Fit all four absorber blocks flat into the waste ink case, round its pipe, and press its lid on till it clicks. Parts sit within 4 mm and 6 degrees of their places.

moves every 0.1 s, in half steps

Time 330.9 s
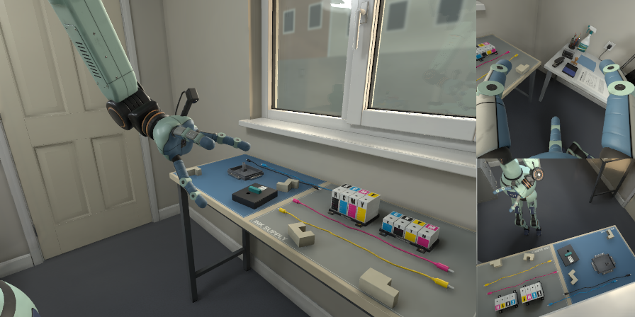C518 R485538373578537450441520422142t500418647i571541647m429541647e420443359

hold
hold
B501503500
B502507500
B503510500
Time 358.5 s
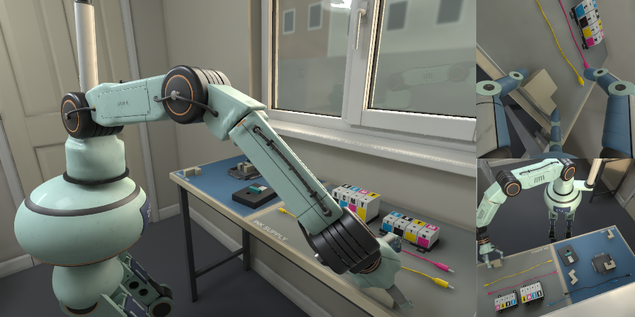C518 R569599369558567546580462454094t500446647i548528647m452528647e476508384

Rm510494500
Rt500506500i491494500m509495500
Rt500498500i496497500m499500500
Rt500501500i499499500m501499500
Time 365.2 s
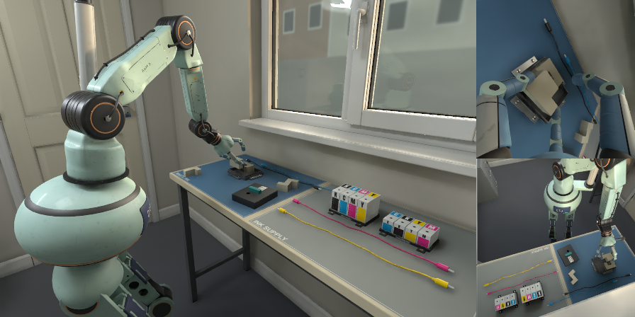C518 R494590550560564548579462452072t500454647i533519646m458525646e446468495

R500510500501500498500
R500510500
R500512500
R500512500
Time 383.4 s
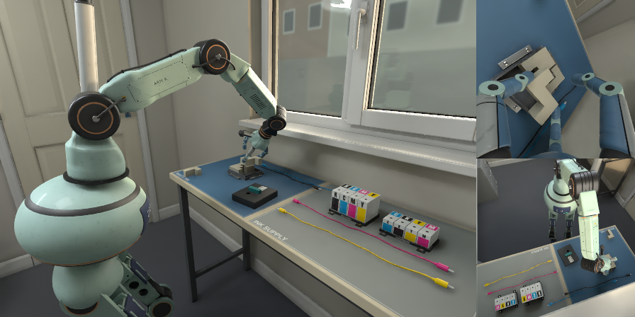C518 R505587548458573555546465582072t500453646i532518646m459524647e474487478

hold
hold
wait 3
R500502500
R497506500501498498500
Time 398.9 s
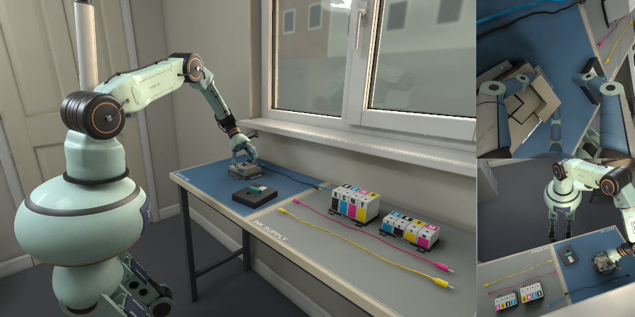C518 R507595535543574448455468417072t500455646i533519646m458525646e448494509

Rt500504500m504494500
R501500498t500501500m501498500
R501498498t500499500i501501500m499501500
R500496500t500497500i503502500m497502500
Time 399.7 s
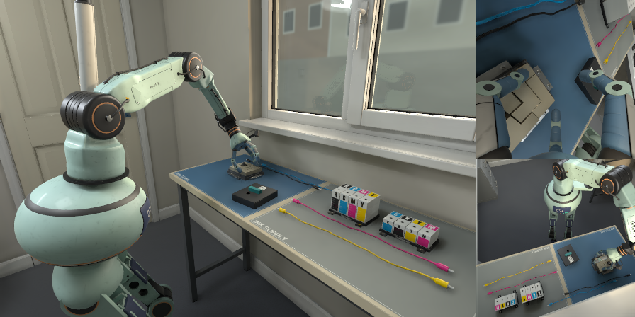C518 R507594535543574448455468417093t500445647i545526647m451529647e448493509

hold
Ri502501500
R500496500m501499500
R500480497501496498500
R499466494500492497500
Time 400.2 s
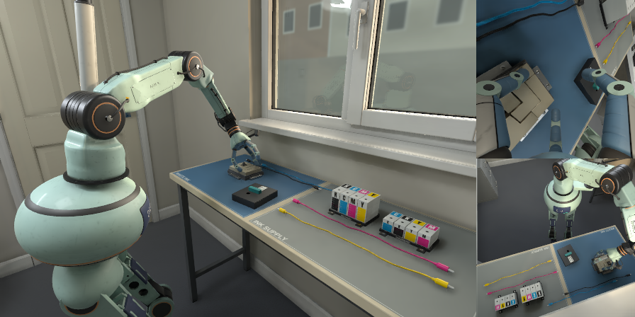C518 R507593535544574449456468416094t500445647i547527647m452528646e448491508

R499470489497480495500
R498484480495470493500t500505500i496498500m504497500
R497492478495464493500
R499494476497462495500i496498500m505497500
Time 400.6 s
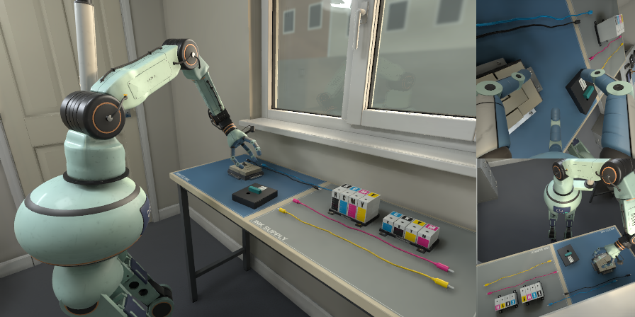C518 R507588532557570457472467410088t500449647i545526647m455526646e445482505

R500496474497462498500t500505500i496498500m505498500
R500496472497462500500t500501500i499499500m502499500
R500498472499464502500t500505500i494496500m506497500
R501498470500462503500t500502500i498498500m502499500
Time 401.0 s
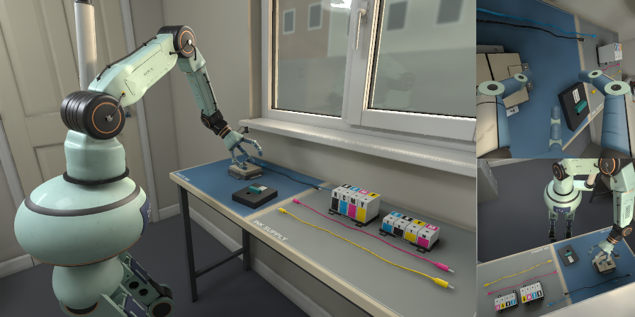C518 R508587526567569474498466406080t500452647i542524647m459524647e445472500

R502498468499464504500t500504500i496497500m504497500
R501498467499464507500t500499500i500501500m499500500
R500500464499462507500t500499500i500501500
R501500460498462506500t500499500
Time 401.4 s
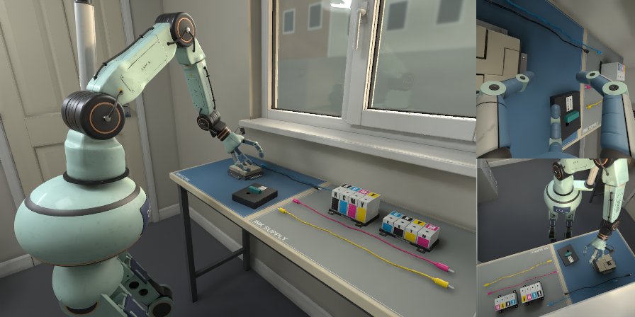C518 R508587520570571493526466410075t500454647i539523647m461522647e447465491

R502500458498464506500
R502500458498464506500
R502502458496464505500
R504502457495462503500
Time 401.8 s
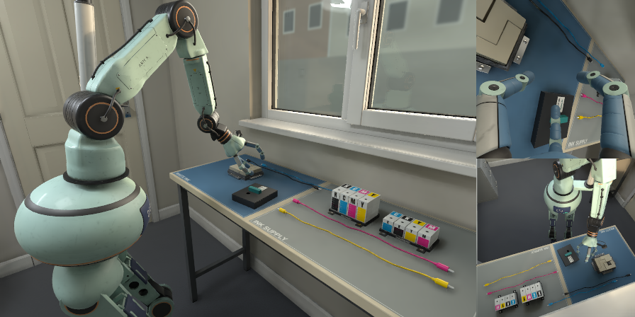C518 R509588511567574510550465421076t500454647i539523647m460523646e450460482

R505502455496462502500
R503502454496464502500
R503502454497466500500
R503502454500468500500
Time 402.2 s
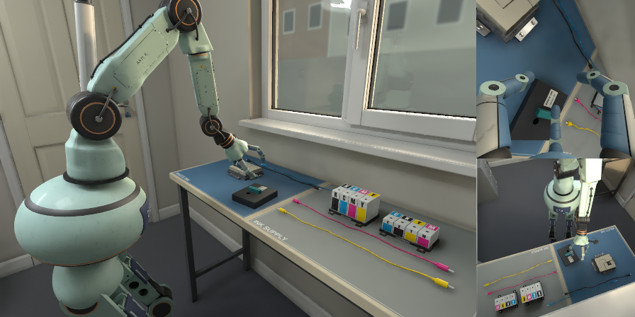C518 R510588502562575524570463439076t500454647i539523647m460523646e455457471

R503504454502468501500
R503504454502468501500
R503504454504468501500
R502506456506470502500
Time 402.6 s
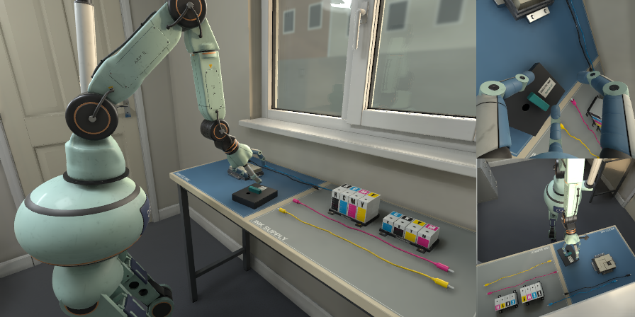C518 R510589492554574539582463457076t500454647i539523647m460523646e461457460

R500512464503476502500
R502518476502482501500
R503512487502490501500
R501504496
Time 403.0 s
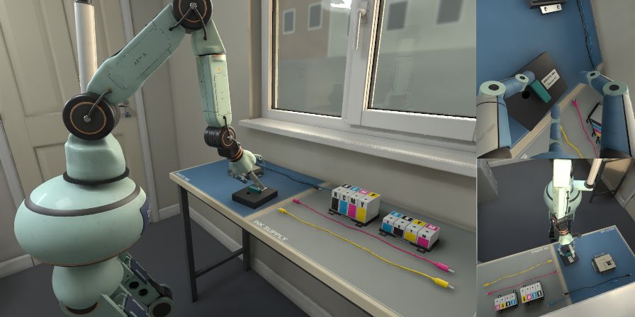C518 R510591486547574547588465467076t500454647i539523647m460523646e466460453

hold
hold
hold
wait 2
R503512500
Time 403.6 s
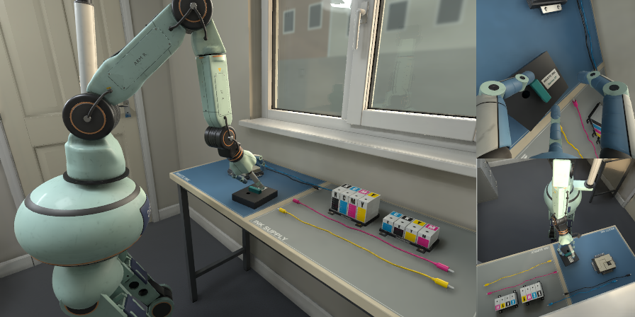C518 R510592486547574548588465467076t500454647i539523647m460523646e466460453

R505524497
R504528498
R501524498
R500514500
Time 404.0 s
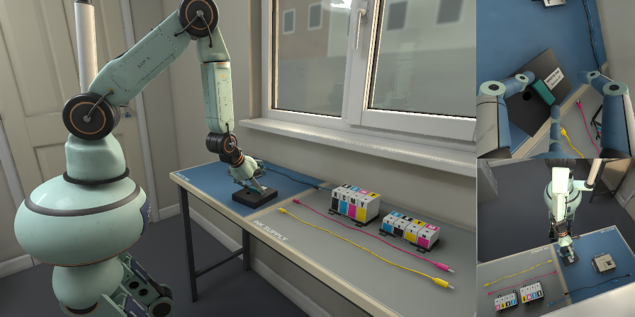C518 R511597486547574548588465467076t500454647i539523647m460523646e470464453

hold
R500502500
Rt500512500i490494500m510494500
hold
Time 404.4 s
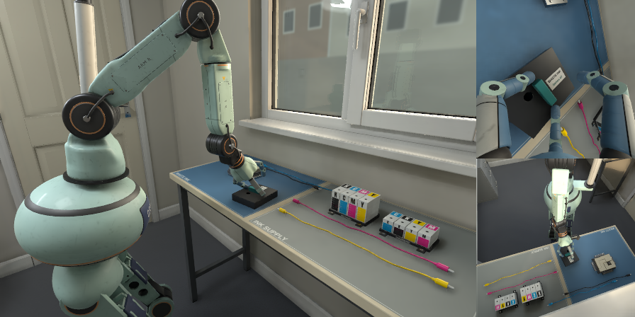C518 R511597486547574548588466467072t500457647i538522647m461522647e470465453

Rt500512500i489493500m511494500
Rt500502499i498498499m503499499
Rt500504498i496497498m506496498
Rt500505498i495497497m508493497
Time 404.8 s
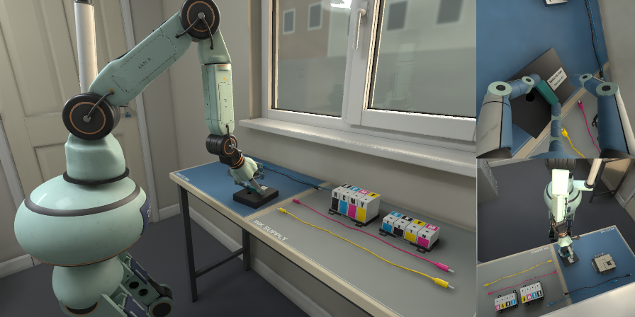C518 R511598486547574548588465467056t500464646i529517646m468520647e470465453

Ri495497498m507494498
Rt500508499i495497499m507493498
hold
Rm507492498
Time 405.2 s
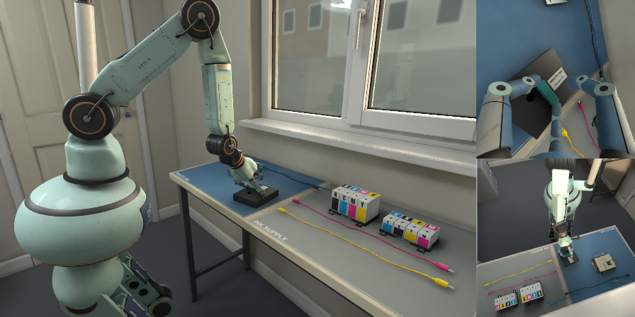C518 R511598486547574548588465467049t500465647i523513644m469520646e470465453

hold
R500486500
R500462500
R498442506502502501500m506491498
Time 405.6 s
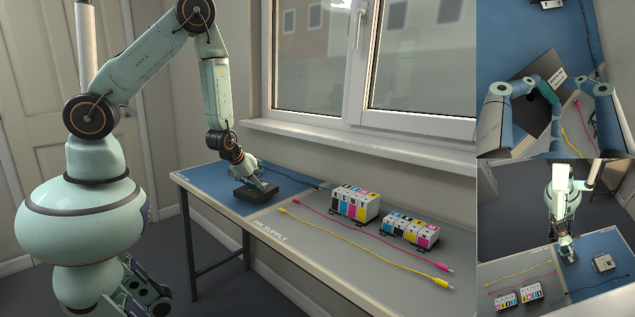C518 R511592486547574548588465467049t500465647i522513644m469520646e468462453

R496430517503508500500
R495438532501516498500
R492458545502524497500
R493476553502528497500
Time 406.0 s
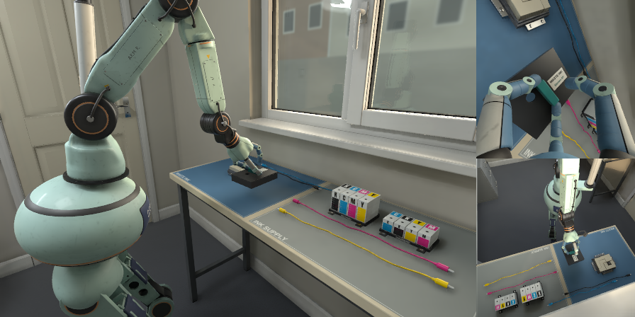C518 R510581493554573542582465454049t500465647i522513644m469520646e456452456

R492486555501528498500
R492490555501528498500
R492492555501528498500
R492494552501530498500
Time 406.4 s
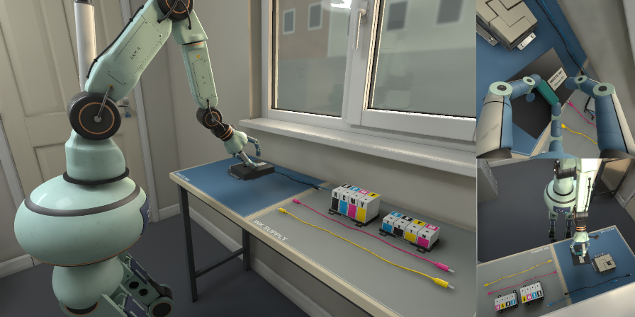C518 R508578505562572531570465438049t500465647i522513644m469520646e450451467

R492496552503532500500
R493498553504532498500t500507498m506490498
R493498553504532498500
R492500552504534498500
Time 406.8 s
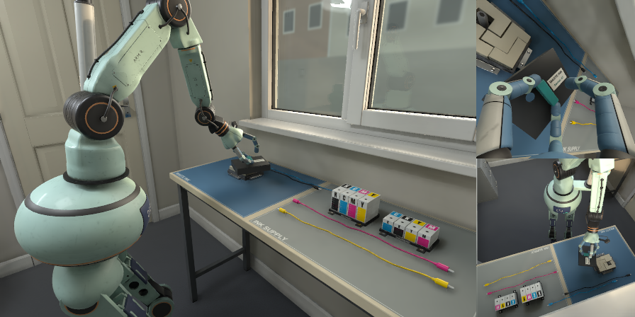C518 R507578516569571517553467422049t500465647i522513644m468519647e446453477

R492500552504536495500
R493500551502536494500
R493500548502536494500
R493502543502536494500
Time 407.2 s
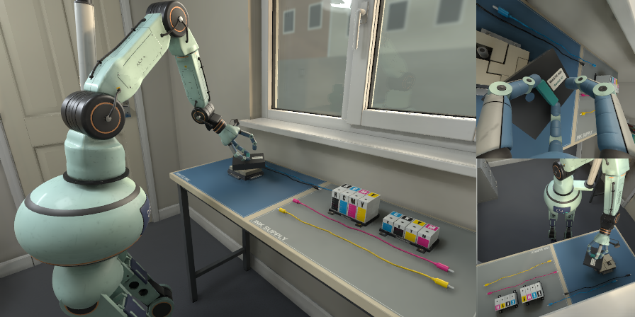C518 R505578526573568499529468410050t500465647i522513644m468519647e442458488

R495502542501538496500
R496502540501538496500
R496502537501538496500
R495502535500538497500
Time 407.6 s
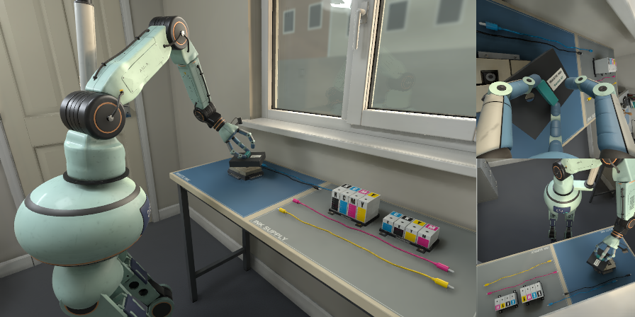C518 R504578534572566479502468405050t500465647i522513644m468519647e439467498

R497502533500536500500
R499502530502536501500
R500502528503536502500
R498504529503536505500
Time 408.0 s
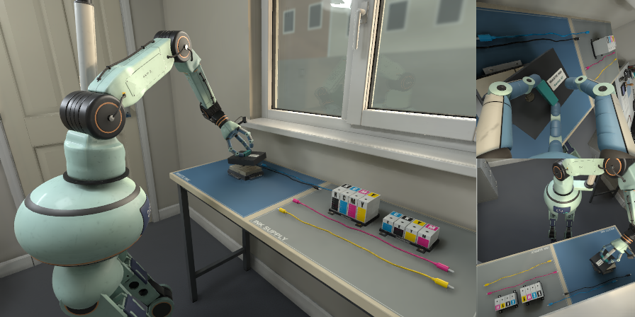C518 R503579540562568461476469408050t500465647i522513644m468519647e440476506

R497504526504534508500
R500506526505534509500
R501508524506534512500
R501516518504528511500
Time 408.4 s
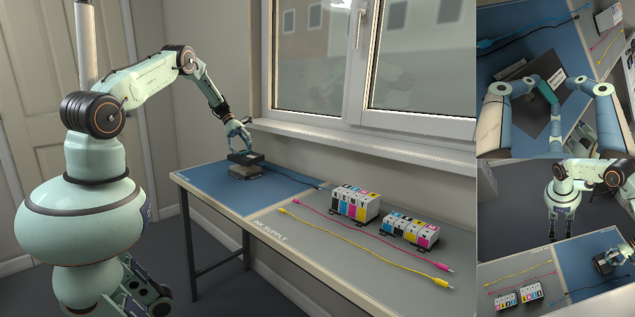C518 R502581546544574450456469416050t500465647i522513644m468519647e442487510

R501530511503516505500
R502530504502506501500
R500514500
hold
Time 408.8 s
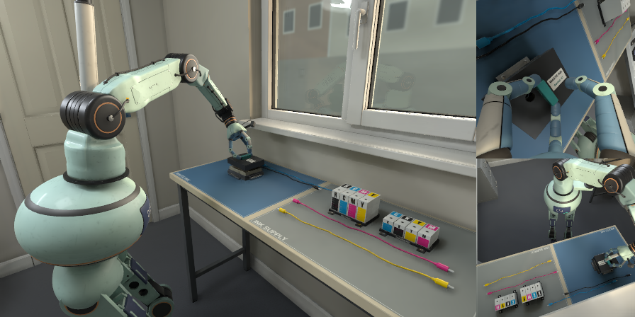C518 R502585546541575448453469418050t500465647i522513644m468519647e444494512

R500500500502500501500
hold
hold
hold
hold
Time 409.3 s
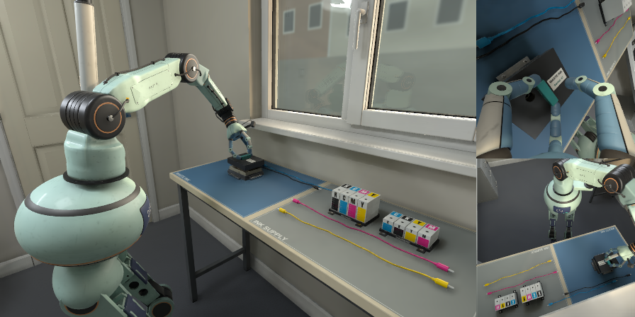C518 R502586546540576449453469417050t500465647i522513644m468519647e444494512

R499510502494498501500
R499520504492496501500
R499528504494496501500
R499524502
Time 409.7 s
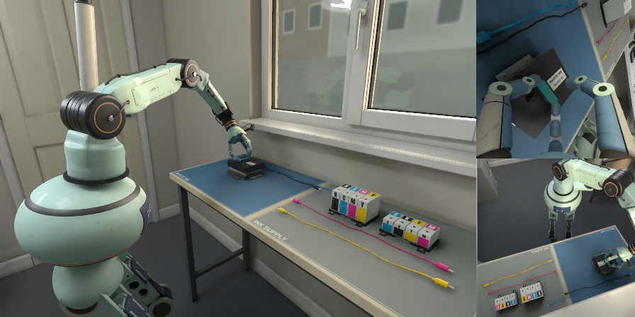C518 R502590547541574446455465418050t500465647i522513644m468519647e444498514

R500516500
hold
hold
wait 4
R498502499
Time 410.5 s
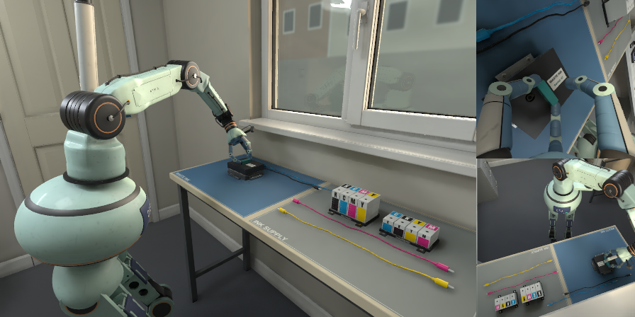C518 R502591547541574447455466418050t500465647i522513644m468519647e444500514

R497504498
R497506498501498498500
R498508499
R500510500
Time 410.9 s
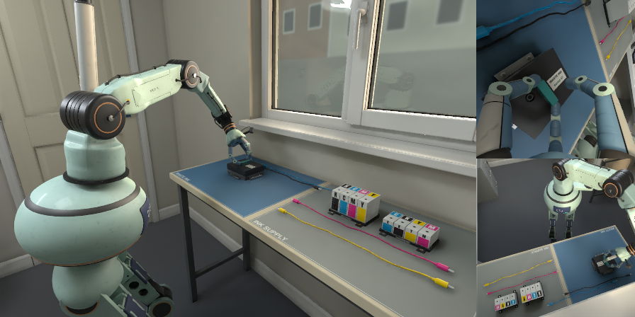C518 R502593547542574447455467417050t500465647i522513644m467519647e444499514

R500510500
R500508500
hold
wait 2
R501502498
